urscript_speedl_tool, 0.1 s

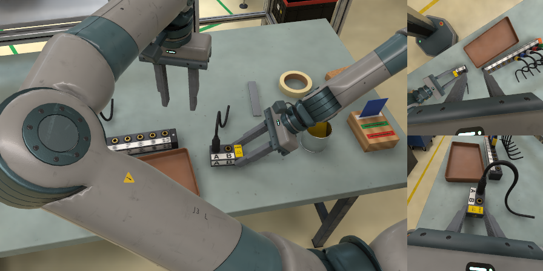R 92 789 549, -70 71 -5, -7 0 100, 50. L -56 547 518, 0 100 0, -98 0 20, 50. Camera 811, -1 79 61, 100 1 0

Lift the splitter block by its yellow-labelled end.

speedl(in_tool([0.072, -0.002, -0.071, 0.00, 0.00, 0.00]), a=5) # right
rq_move(176) # right
speedl(in_tool([-0.058, -0.086, 0.003, 0.00, 0.00, 0.00]), a=5) # left
rq_move(155) # left
